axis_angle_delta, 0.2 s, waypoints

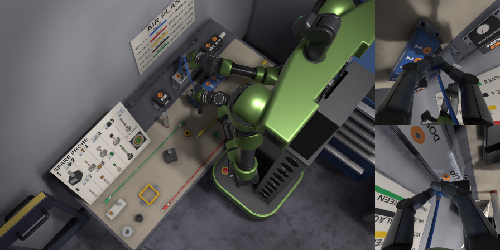R 577 26 126, 45 35 -82, -85 44 -28, 0, tips 0 -7 143, 12 -5 141, -12 15 147. L 443 79 98, 51 -19 -84, 74 60 31, 0, tips 0 10 145, 12 2 143, -12 -13 147. Base. Camera -107 697 1862, 25 -25 -94, -75 -66 -2

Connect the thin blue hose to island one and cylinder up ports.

right position: 0.0 1.4 -1.1; rotation: 0.19 -0.70 0.68 2.9; thumb: 0.0 1.9 -1.0; index: 0.0 -1.0 -0.6; middle: 0.0 -2.8 -1.4
left position: -0.4 -0.8 -1.2; rotation: -1.00 -0.04 0.06 3.9; thumb: 0.0 -1.2 -0.5; index: 0.0 0.3 -0.2; middle: 0.0 2.1 -1.0
base: 0.0 -0.1 0.0
